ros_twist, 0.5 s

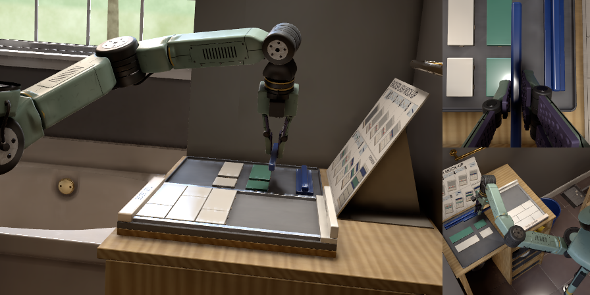R 827 107 109, 13 34 -93, 93 -36 1, 13. Base. Camera 378 -1171 360, 24 95 -19, 97 -23 7

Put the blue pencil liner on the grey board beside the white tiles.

twist: {linear: {x: -0.122, y: -0.183, z: 0.020}, angular: {x: 0.03, y: -0.02, z: 0.00}}
gripper: {position: 0.007}
cmd_vel: {linear: {x: 0.000, y: 0.000}, angular: {z: 0.000}}
